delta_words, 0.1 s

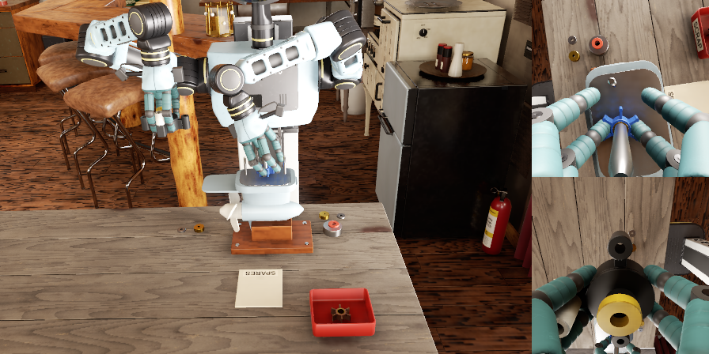R -242 388 995, 0 100 0, 2 0 100, 41, tips 19 -29 131, 19 29 131, -19 28 130, -19 -28 130. L -8 497 979, 40 91 -7, -18 0 -98, 37, tips 19 27 131, 19 -27 131, -19 -17 133, -19 17 133. Base. Camera 714, -2 48 88, 100 4 0

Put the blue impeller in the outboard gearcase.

R right 0 tipaway 0 close 15t500513497i504477493m503477492r503523492 L down 3 tipaway 0 close 1t500500500i500499500m500505499r500496499 B500500500
